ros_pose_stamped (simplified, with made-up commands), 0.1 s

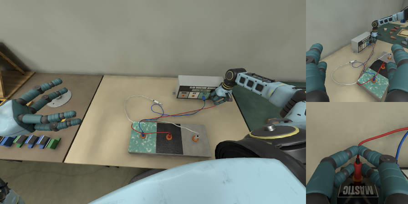R 386 -573 48, -3 2 -100, 38 93 1, 0, tips 19 -3 131, 19 6 132, -19 13 131, -19 -11 131. L 371 141 402, 30 -94 -15, -95 -30 -4, 112, tips 19 66 131, 19 -66 131, -19 -66 131, -19 66 131. Base. Camera 118 -25 651, 55 -20 -81, -34 -94 0
right_pose: {position: {x: 0.3861, y: -0.5734, z: 0.0478}, orientation: {x: -0.192, y: -0.981, z: -0.006, w: 0.016}}
right_gripper: {position: 0.0000}
right_thumb: {thumb_x: 0.0189, thumb_y: -0.0031, thumb_z: 0.1308}
right_index: {index_x: 0.0186, index_y: 0.0063, index_z: 0.1321}
right_middle: {middle_x: -0.0186, middle_y: 0.0135, middle_z: 0.1308}
right_ring: {ring_x: -0.0186, ring_y: -0.0109, ring_z: 0.1307}
left_pose: {position: {x: 0.3712, y: 0.1406, z: 0.4019}, orientation: {x: 0.604, y: -0.461, z: 0.534, w: 0.371}}
left_gripper: {position: 0.1117}
left_thumb: {thumb_x: 0.0186, thumb_y: 0.0661, thumb_z: 0.1310}
left_index: {index_x: 0.0186, index_y: -0.0661, index_z: 0.1310}
left_middle: {middle_x: -0.0186, middle_y: -0.0661, middle_z: 0.1310}
left_ring: {ring_x: -0.0186, ring_y: 0.0662, ring_z: 0.1310}
base: {forward: 0.0000, left: 0.0000, turn_left: 0.000}

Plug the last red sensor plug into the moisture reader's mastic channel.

right_pose: {position: {x: 0.3988, y: -0.5780, z: 0.0484}, orientation: {x: -0.192, y: -0.981, z: -0.005, w: 0.013}}
right_thumb: {thumb_x: 0.0187, thumb_y: 0.0306, thumb_z: 0.1039}
right_index: {index_x: 0.0186, index_y: -0.0408, index_z: 0.0851}
right_middle: {middle_x: -0.0186, middle_y: -0.0328, middle_z: 0.0899}
right_ring: {ring_x: -0.0186, ring_y: 0.0349, ring_z: 0.0890}
left_pose: {position: {x: 0.3723, y: 0.1399, z: 0.4016}, orientation: {x: 0.605, y: -0.461, z: 0.533, w: 0.371}}
base: {forward: 0.0002, left: 0.0000, turn_left: 0.000}
